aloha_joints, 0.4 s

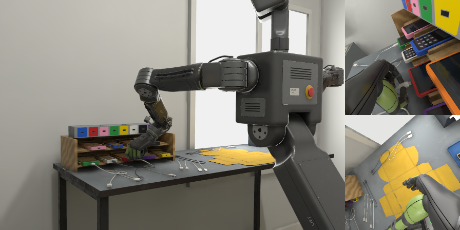R joints 121 79 -120 77 -51 76 -121, 470 -419 270, -4 91 -42, 55 -33 -77, 96, tips 15 -12 123, 21 106 124, 4 106 125, -13 107 122, -28 104 102. L joints 89 29 -122 82 -119 86 -20, 555 292 29, 26 6 -96, 5 -100 -4, 1, tips 18 -34 106, 18 -56 108, 6 -45 63, -10 -43 56, -22 -42 51. Torso joints 426. Base. Camera -733 999 303, 81 -58 -5, -58 -82 1
[1.547, 0.513, -2.131, 1.430, -2.074, 1.504, -0.340, 0.01, 0.018, -0.034, 0.106, 0.018, -0.056, 0.108, 0.006, -0.045, 0.063, -0.010, -0.043, 0.056, -0.022, -0.042, 0.051, 2.110, 1.372, -2.095, 1.342, -0.882, 1.318, -2.107, 1.00, 0.015, -0.012, 0.123, 0.021, 0.106, 0.124, 0.004, 0.106, 0.125, -0.013, 0.107, 0.122, -0.028, 0.104, 0.102, 0.426, 0.000, 0.000, 0.000]

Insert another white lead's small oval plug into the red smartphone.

[1.531, 0.454, -2.129, 1.333, -2.035, 1.547, -0.381, 0.00, 0.019, -0.042, 0.102, 0.020, -0.048, 0.103, 0.006, -0.045, 0.064, -0.010, -0.043, 0.056, -0.021, -0.041, 0.051, 2.108, 1.370, -2.095, 1.340, -0.880, 1.317, -2.109, 1.00, 0.015, -0.012, 0.123, 0.021, 0.106, 0.124, 0.004, 0.106, 0.125, -0.013, 0.107, 0.122, -0.028, 0.104, 0.102, 0.426, 0.000, 0.000, 0.000]
